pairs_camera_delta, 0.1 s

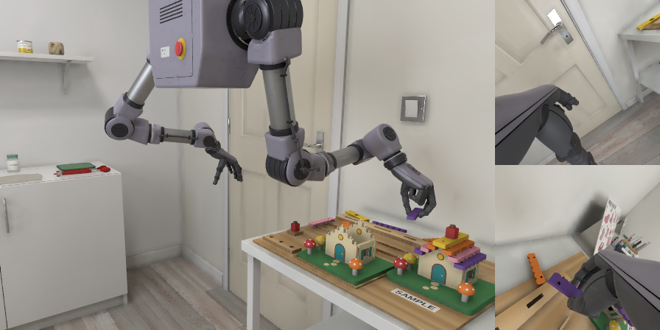R 470 129 1058, -1 98 18, 83 11 -54, 17, tips 14 31 125, 22 63 125, 5 63 125, -12 43 55, -28 40 51. L -80 61 1537, -2 98 19, -81 10 -58, 96, tips 15 12 123, 26 -105 124, 5 -106 125, -16 -106 122, -40 -102 103. Base. Camera 1237, 1 -98 -18

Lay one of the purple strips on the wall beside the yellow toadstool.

R: position x=-30 y=-4 z=-7 rotation rx=+0.6 ry=-18.6 rz=-3.8 grip=-15 thumb thumb_x=+1 thumb_y=+8 thumb_z=-2 index index_x=+0 index_y=-4 index_z=-1 middle middle_x=+0 middle_y=-5 middle_z=-2 ring ring_x=+0 ring_y=+0 ring_z=+0 little little_x=+0 little_y=+0 little_z=+0 | L: position x=+1 y=+0 z=+0 rotation rx=+0.1 ry=+0.0 rz=-0.1 | base forward=+0 left=+0 turn_left=+0.0
